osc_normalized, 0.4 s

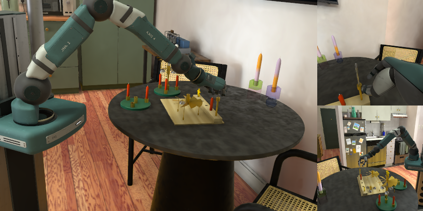R 579 475 890, 4 68 -73, 100 -3 3, 11, tips 15 28 124, 16 65 125, 6 43 74. Base. Camera 781 -767 1296, -32 88 -36, 93 36 5

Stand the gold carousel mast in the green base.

[0.001, 0.122, -0.136, 0.002, 0.002, 0.032, 0.76, 0.000, 0.000, 0.000, 0.000, 0.000, 0.000, 0.000, 0.000, 0.000, 0.000, 0.000, 0.000]
